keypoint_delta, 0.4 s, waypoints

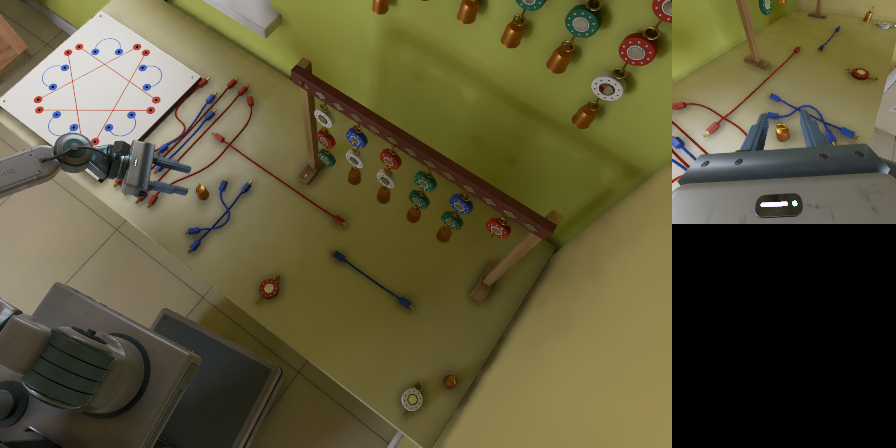R -350 1036 503, 86 51 -3, -1 -3 -100, 45. Base. Camera 1131, -1 93 36, 100 1 0

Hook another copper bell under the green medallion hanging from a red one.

R473535511505495492498498492 B500500500
